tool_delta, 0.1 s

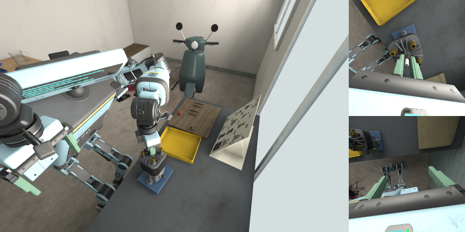R -291 358 205, 0 100 0, -33 0 -95, 110. L -88 519 373, 0 100 0, 42 0 -91, 16. Base. Camera 1484, 0 67 74, 100 0 0

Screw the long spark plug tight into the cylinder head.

R500500500 L500500502500500500497 B500500500
